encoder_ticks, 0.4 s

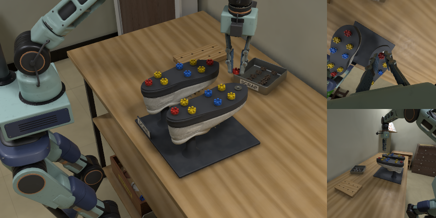R joints 8 48 -40 55 29 86 -91, 589 -270 263, 0 1 -100, 78 -62 -1, 22. Torso joints 341. Base. Camera -14 -1314 1044, 26 74 -62, 93 -37 -6
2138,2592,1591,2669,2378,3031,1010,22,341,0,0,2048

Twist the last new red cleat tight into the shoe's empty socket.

2163,2601,1599,2656,2378,3025,984,0,341,0,0,2048
